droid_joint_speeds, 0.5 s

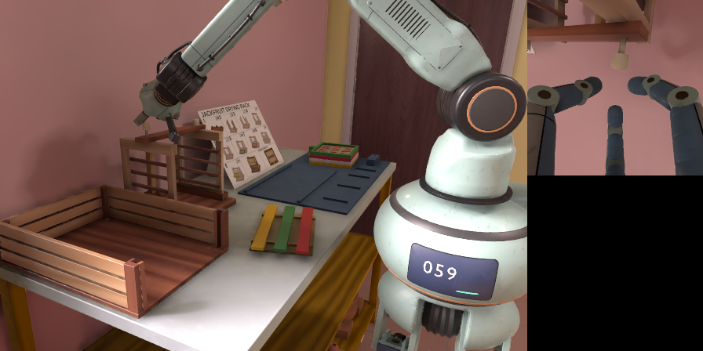R joints 69 41 92 -97 45 65, 78 -714 1104, -48 -79 -39, 70 -61 37, 32, tips 0 -24 146, 21 12 147, -20 12 147. Torso joints 318. Base. Camera 839 -10 1253, -85 -43 -30, -46 89 2

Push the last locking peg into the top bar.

[0.18, -0.11, -0.30, 1.39, -0.35, -1.69, 0.77, 0.000, 0.000, 0.000, 0.000, 0.000, 0.000, 0.000, 0.000, 0.000, 0.000, 0.000, 0.000, 0.000]
